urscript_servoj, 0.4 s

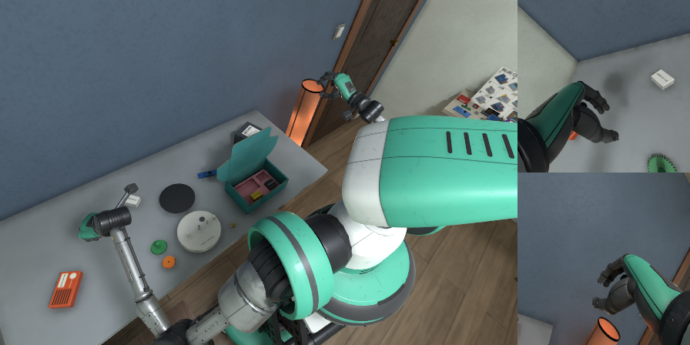R joints 4 67 8 125 -155 27 -134, 544 -301 404, 81 15 -56, 55 10 83, 28, tips 14 16 124, 21 58 125, 4 59 125, -10 40 66, -21 39 60. L joints -13 46 28 108 30 -79 43, 399 545 121, 4 -8 -100, -67 -75 3, 42, tips 16 -2 125, 21 -59 125, 4 -60 126, -10 -40 67, -21 -38 61. Torso joints 354. Base. Camera -63 390 904, 49 -40 -78, -47 -87 15
servoj([0.0625, 1.1624, 0.1420, 2.1849, -2.7028, 0.4771, -2.3407]) # right
rq_move(182) # right
set_thumb([0.014, 0.016, 0.124]) # right
set_index([0.021, 0.058, 0.125]) # right
set_middle([0.004, 0.059, 0.125]) # right
set_ring([-0.010, 0.040, 0.066]) # right
set_little([-0.021, 0.039, 0.060]) # right
servoj([-0.2248, 0.8055, 0.4913, 1.8841, 0.5279, -1.3751, 0.7570]) # left
rq_move(143) # left
set_thumb([0.016, -0.002, 0.125]) # left
set_index([0.021, -0.059, 0.125]) # left
set_middle([0.004, -0.060, 0.126]) # left
set_ring([-0.010, -0.040, 0.067]) # left
set_little([-0.021, -0.038, 0.061]) # left
set_torso([0.354])
set_base([0.000, 0.000, 0.0000])

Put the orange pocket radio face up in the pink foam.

servoj([0.0591, 1.1598, 0.1430, 2.1851, -2.7050, 0.4763, -2.3414]) # right
rq_move(181) # right
set_thumb([0.015, 0.016, 0.124]) # right
servoj([-0.2365, 0.8293, 0.5494, 1.6572, 0.4728, -1.2579, 0.7431]) # left
rq_move(144) # left
set_thumb([0.016, -0.003, 0.125]) # left
set_middle([0.005, -0.060, 0.126]) # left
set_torso([0.355])
set_base([0.000, 0.000, -0.0005])
